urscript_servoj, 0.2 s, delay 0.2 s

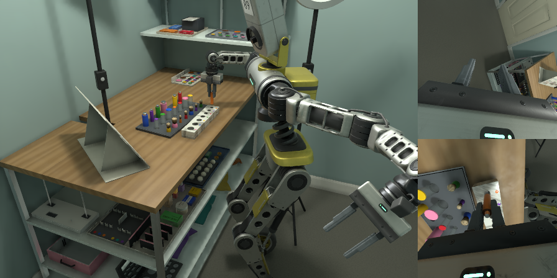R joints 115 117 -113 123 -100 96 -55, 232 -475 916, 0 0 -100, -89 45 0, 16. L joints 84 129 -74 50 129 -88 -37, 63 757 1089, 71 4 -70, 45 -80 41, 50. Torso joints 403. Base. Camera 360 1239 1606, -6 -87 -49, -100 7 0
servoj([2.0091, 2.0432, -1.9765, 2.1542, -1.7425, 1.6707, -0.9579]) # right
rq_move(218) # right
servoj([1.4699, 2.2468, -1.2845, 0.8664, 2.2487, -1.5337, -0.6459]) # left
rq_move(138) # left
set_torso([0.403])
set_base([0.000, 0.000, 0.0000])

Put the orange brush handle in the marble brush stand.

servoj([2.0013, 2.0406, -1.9967, 2.1457, -1.7494, 1.6418, -0.9608]) # right
rq_move(254) # right
set_base([0.000, 0.000, -0.0002])
